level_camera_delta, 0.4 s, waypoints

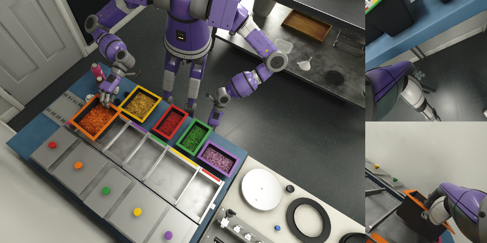R -314 865 517, -26 82 -51, -38 -57 -73, 0, tips 17 43 121, 22 56 124, 6 52 124, -10 43 56. L 207 1144 573, 8 97 23, 32 -25 92, 96, tips 15 12 123, 21 -106 124, 4 -106 125, -13 -107 122. Base. Camera 1894, 3 89 45, 100 -3 0

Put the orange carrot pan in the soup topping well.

R503543501500499500500t504542469i496474485m498473478r500499500 L500500500 B500500500
